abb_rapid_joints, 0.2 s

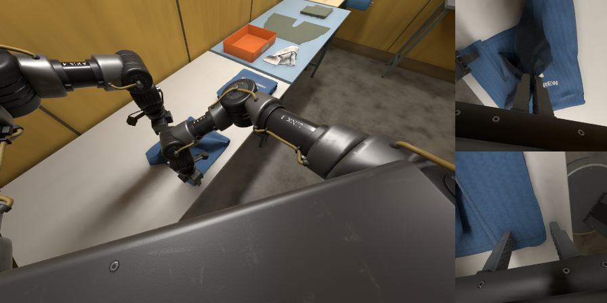R joints 75 -14 -113 83 -69 -12 60, 384 71 821, 0 -1 -100, -80 -60 0, 56. L joints 97 13 -114 86 -68 8 76, 557 128 963, 0 0 -100, 100 4 0, 7. Torso joints 813. Base. Head -15 60. Camera 115 -17 1492, 48 -13 -87, -26 -97 0
T_ROB_R: MoveAbsJ [75.2,-14.0,-113.2,82.8,-69.2,-11.9,60.5], vmax, fine, tool0;
T_ROB_R: g_MoveTo 56.1;
T_ROB_L: MoveAbsJ [96.7,13.2,-113.8,86.1,-68.3,8.2,75.5], vmax, fine, tool0;
T_ROB_L: g_MoveTo 6.7;
Set_torso [812.8];
Set_base [0.0,0.0,0.0];
Set_head [-15.0,60.1];

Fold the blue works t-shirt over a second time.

T_ROB_R: MoveAbsJ [74.9,-14.0,-113.5,82.3,-68.9,-12.1,60.1], vmax, fine, tool0;
T_ROB_L: g_MoveTo 7.2;
Set_base [-0.1,0.0,0.0];
